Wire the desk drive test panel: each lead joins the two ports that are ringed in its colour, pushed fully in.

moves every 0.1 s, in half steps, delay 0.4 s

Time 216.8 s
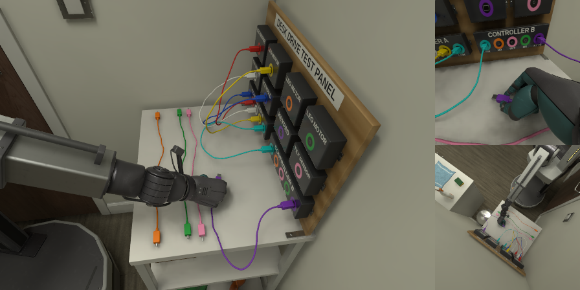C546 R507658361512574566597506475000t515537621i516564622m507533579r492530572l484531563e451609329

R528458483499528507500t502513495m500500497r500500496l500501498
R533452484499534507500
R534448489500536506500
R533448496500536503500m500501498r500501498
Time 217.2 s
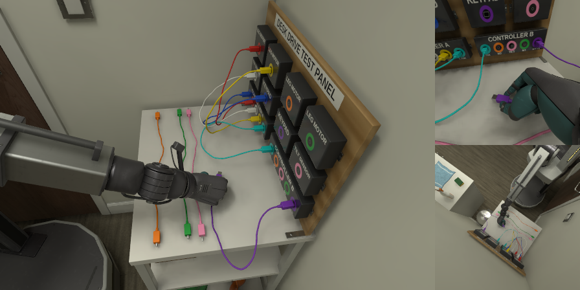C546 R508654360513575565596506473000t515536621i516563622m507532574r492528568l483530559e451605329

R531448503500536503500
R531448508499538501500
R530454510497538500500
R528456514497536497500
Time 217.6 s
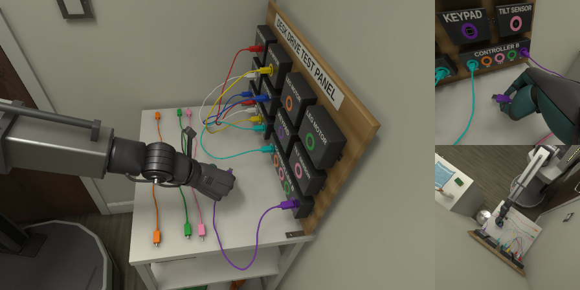C546 R514644357524576560587511452000t515536621i516563622m507532572r492528565l483531556e454596334

R527458518497536497500
R525462520496538496500
R525464523494536494500
R524468524494536494500
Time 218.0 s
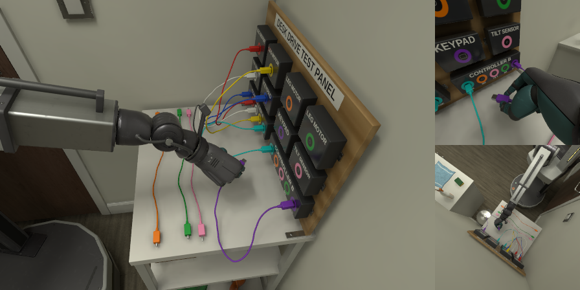C546 R521634358538577551571511431000t515536621i516563622m507533570r492529564l483531556e457586344

R525470525494536494500
R527472527494536494500
R527474530493534493500
R528476531493534493500
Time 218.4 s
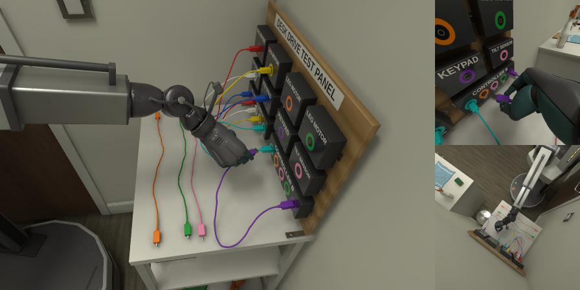C546 R527625362551577537551507414000t515536621i516563622m507533570r492529564l483531556e461581358

R527480527494530494500
R523484523496526496500
R513490513497516497500
hold
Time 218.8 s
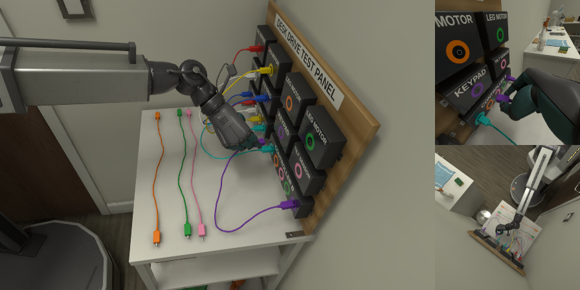C546 R532619368562576519528501404000t515536621i516563622m507533570r492529564l483531556e469578374

hold
hold
hold
hold
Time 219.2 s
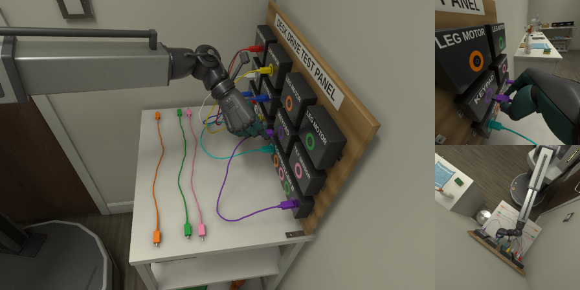C546 R537616372567574504510496401000t515536621i516563622m507533570r492529564l483531556e476577386

R503500497
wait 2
R500500497
hold
R503500497
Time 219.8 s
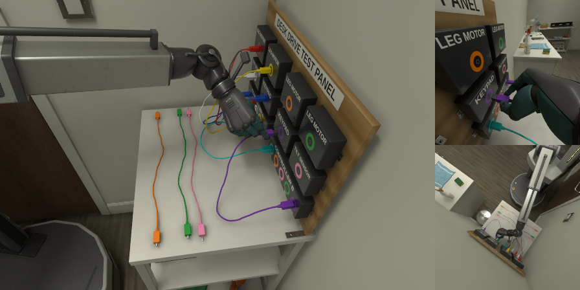C546 R537616372567574504510496401000t515536621i516563622m507533570r492529564l483531556e476577386

R510500496504498504500
R517498494510496507500
R517496497508496506500
R513496499
R507500499
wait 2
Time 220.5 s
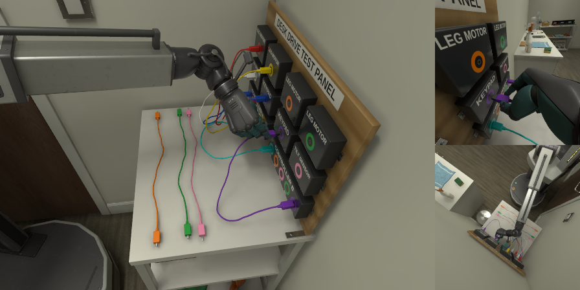C546 R539616372565576507511500401000t515536621i516563622m507533570r492529564l483531556e478575384

hold
R507500501500504503500t505522490i504476492m500500502l501500502
R510500504500506503500t507534481i507464484
R514500506t507535479i507462482m500500501
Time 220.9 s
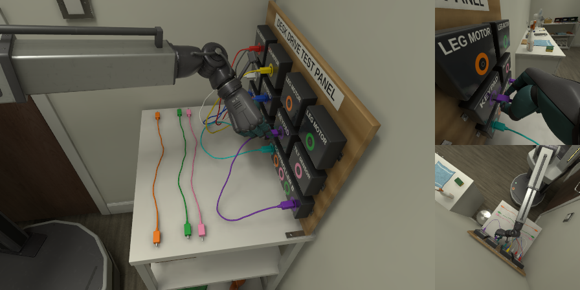C546 R540616372564576509512501401000t514537621i516563622m507533570r492529564l483531556e480575383

R516502504500502500500t507535479i507461481m500500499
R516504504t508535479
R514504506l500499500
R518504507i508461482
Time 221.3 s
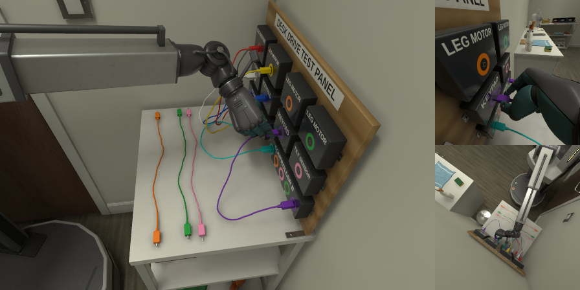C546 R541615372563577507509501400000t514537621i516563622m507533571r492529564l483531557e482574385

R521506507
Rt508534479m500500499
hold
hold
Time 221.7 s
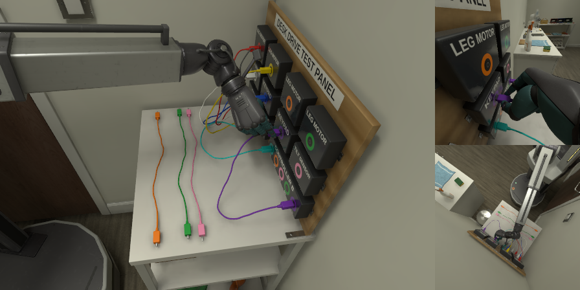C546 R542615373563577506508501400000t513539621i516563622m507533571r492529565l483531557e483574386

hold
hold
R517506508
R518506510
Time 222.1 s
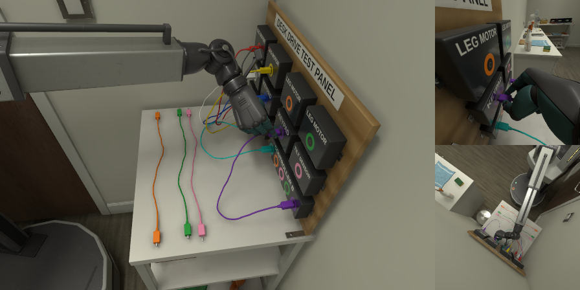C546 R543615373563577506508501400000t511541619i515565623m507533570r492529564l483530556e485574386

R518506510
hold
hold
hold
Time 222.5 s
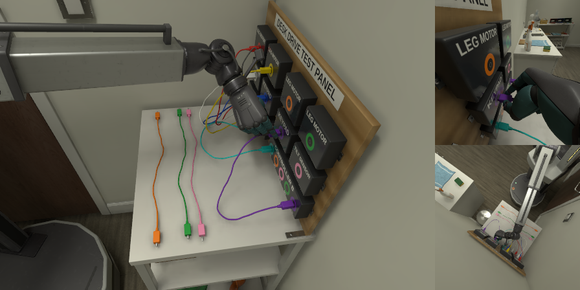C546 R543615373563577506507501400000t510542619i515566623m507533570r492529564l483530556e485574387

R511506500
R507504496t509523488i506466488
R507504496t503508497i502488498
Rt499500500i500501500r500500501
R507504499i500501500r500500501
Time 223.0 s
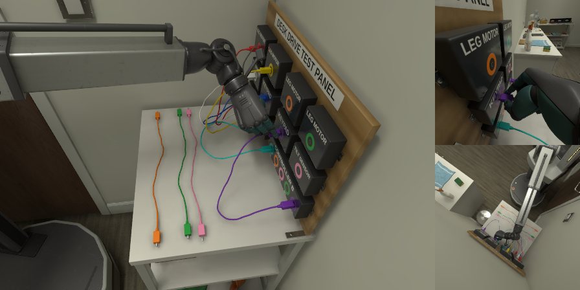C546 R543615373563577505507501400000t509543618i515567623m507533570r492529564l483530556e485574387

Rt501500499i500502500r500500499
Rr500500499
Rt502498499i500503500
Ri500504500
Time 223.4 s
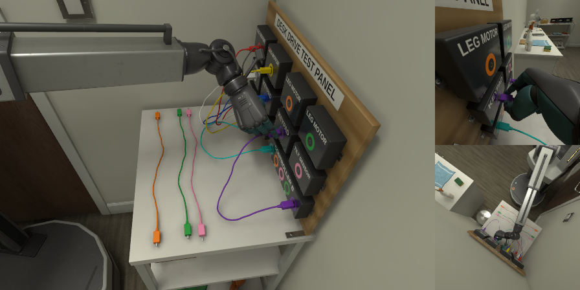C546 R543615373563577506508501400000t508541619i515567623m507533570r492529564l483530556e485574386

Rt501498500i500503500
Ri500501500
R497500497i500498500
R486498497t502495502i500497500m500500505r500500503l500500502
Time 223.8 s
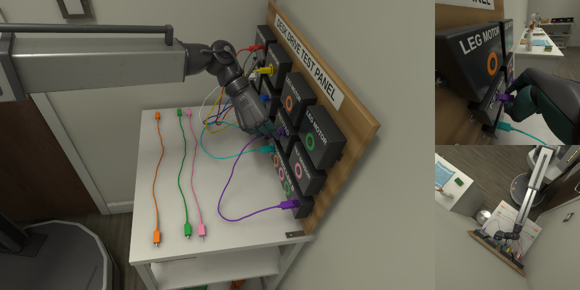C546 R544616373563577506509501400000t508539618i515570623m507533570r492529565l483530557e485574386

R476498496t504492503i500496500m500501505r499501507l500501508
R469498497t505492503m500502511r499501505l500500507
R472498500i500498500m500501506r499500503l500501509
R483498500i500498500m500501504r500501503
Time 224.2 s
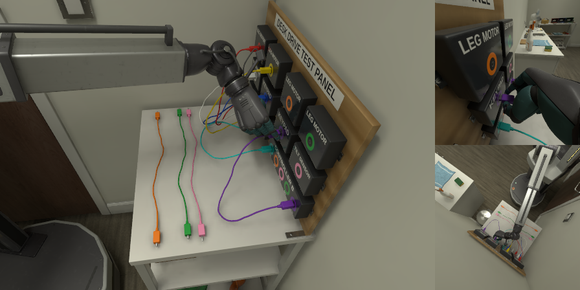C546 R544616373563577506509501400000t509538618i515572623m507533570r492529565l483530557e485574386

Rm500501503r500501503l500501505
R501500499m499502505r500501503
Rt500499500m499502506r500501503l500501502
Rl500501502
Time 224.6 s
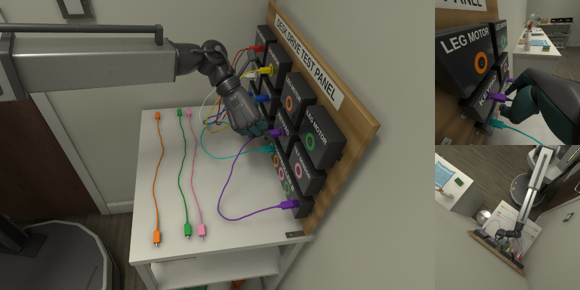C546 R538615373563577506509501400006t514530621i515569623m507534579r492530571l482530563e479574386

Rm500500502
R499500499
R493502501
R492502503
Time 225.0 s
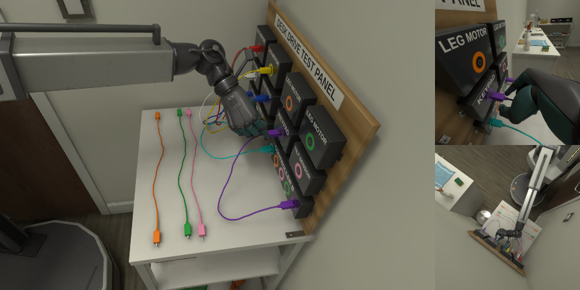C546 R537615373563577506509501400008t514529621i515568623m506536584r492531576l482531568e478574386

R500502503
R507500501l500500501
R511500500
R511498500
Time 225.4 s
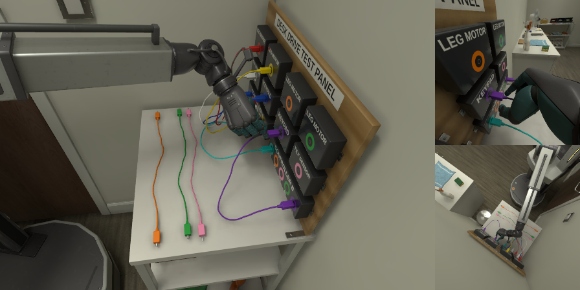C546 R536616373563577506509501400008t514528621i515567623m506536586r492531577l482532569e478574386

R511498503
R510498504
hold
Ri501496500
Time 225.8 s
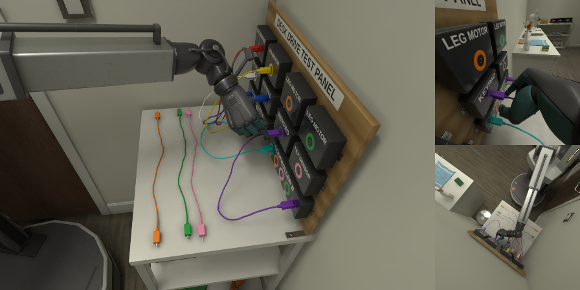C546 R537616374563577506508501400009t514528621i515568623m506536586r492531577l482532570e478574387

Ri501495499
Ri501494499
R510502501i501493499
R513502504i501492499
R516502507
